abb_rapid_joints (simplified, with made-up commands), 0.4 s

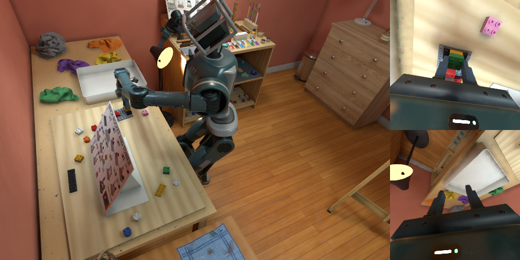R joints 118 106 -84 138 -91 97 -135, 308 -413 288, 47 -12 -88, 25 97 0, 50. L joints 87 -1 -100 66 -88 80 -81, 491 -57 75, -1 0 -100, -54 84 1, 31. Torso joints 382. Base. Camera 184 1094 1037, -7 -70 -71, -100 2 7
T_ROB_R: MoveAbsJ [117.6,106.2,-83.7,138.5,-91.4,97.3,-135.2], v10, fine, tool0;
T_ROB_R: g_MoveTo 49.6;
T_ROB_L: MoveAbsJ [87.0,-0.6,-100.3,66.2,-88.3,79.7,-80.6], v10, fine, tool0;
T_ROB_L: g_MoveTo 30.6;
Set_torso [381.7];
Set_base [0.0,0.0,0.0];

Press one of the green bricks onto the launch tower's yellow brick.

T_ROB_R: MoveAbsJ [117.6,106.1,-83.7,138.4,-91.3,97.4,-135.2], v10, fine, tool0;
T_ROB_L: MoveAbsJ [87.0,-0.7,-100.3,66.1,-88.1,79.8,-80.7], v10, fine, tool0;
T_ROB_L: g_MoveTo 42.6;
